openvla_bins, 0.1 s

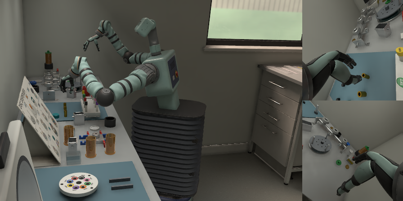R -432 -370 2452, -6 95 32, -96 3 -28, 81, tips 13 -10 103, 18 89 104, 3 90 105. L -478 -54 1918, -7 94 32, 92 19 -35, 30, tips 12 -18 104, 20 -61 105, 5 -61 105. Base. Camera 713, 6 -94 -32

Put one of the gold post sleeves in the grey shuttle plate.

128 128 128 128 128 128 255 128 128 128 128 128 128 128 128 128 131 136 111 127 134 130 97 128 128 128 128 128 128 128 128 128 128 128 128
